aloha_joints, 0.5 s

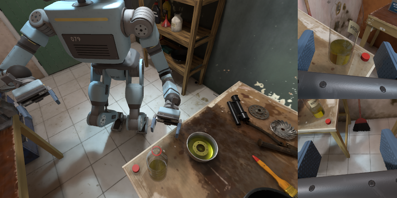R joints 55 32 -57 123 -139 55 28, 549 -17 1088, 56 72 -41, 79 -62 0, 94. L joints -14 16 20 123 -122 28 -34, 509 438 944, 99 -15 -1, -15 -99 0, 94. Torso joints 284. Camera 817 453 1485, -65 -15 -74, -15 99 -6
[-0.252, 0.274, 0.350, 2.153, -2.132, 0.497, -0.585, 1.00, 0.954, 0.563, -1.000, 2.141, -2.425, 0.955, 0.497, 1.00, 0.284]

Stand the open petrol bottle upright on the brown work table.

[-0.263, 0.274, 0.361, 2.170, -2.127, 0.503, -0.580, 1.00, 0.955, 0.562, -0.999, 2.141, -2.425, 0.956, 0.497, 1.00, 0.284]
